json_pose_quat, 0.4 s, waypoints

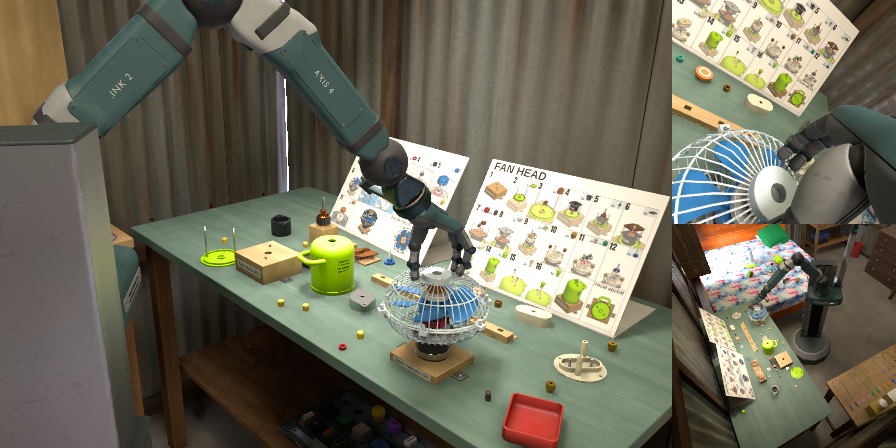R 216 -588 184, 1 0 -100, 22 -97 0, 66, tips 15 6 125, 21 87 126, 4 87 125. Base. Camera -730 -296 615, 94 -11 -33, -12 -99 0
{"arm": {"position": [0.216, -0.588, 0.184], "rotation": [0.001, 0.994, 0.113, 0.003], "gripper": 0.066, "thumb": [0.015, 0.006, 0.125], "index": [0.021, 0.087, 0.126], "middle": [0.004, 0.087, 0.125]}, "base": [0.000, 0.000, 0.000]}

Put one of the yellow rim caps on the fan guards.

{"arm": {"position": [0.216, -0.588, 0.198], "thumb": [0.015, 0.007, 0.125], "index": [0.021, 0.088, 0.126], "middle": [0.004, 0.088, 0.125]}}
